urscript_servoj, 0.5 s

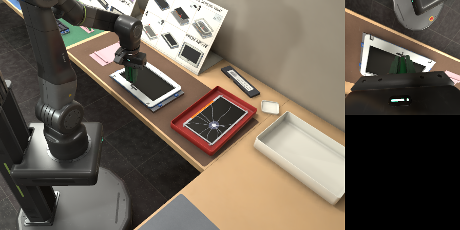R joints -55 11 111 0 58 166, 290 216 82, 0 -1 -100, -93 36 0, 17. Torso joints 348. Base. Camera 370 -765 900, 7 69 -72, 100 -4 5
servoj([-0.9607, 0.1942, 1.9413, -0.0020, 1.0173, 2.8957])
rq_move(216)
set_torso([0.348])
set_base([0.000, 0.000, 0.0000])

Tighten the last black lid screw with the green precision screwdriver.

servoj([-0.9663, 0.1832, 1.9478, -0.0113, 1.0069, 2.0173])
rq_move(255)
set_base([0.000, 0.000, 0.0001])
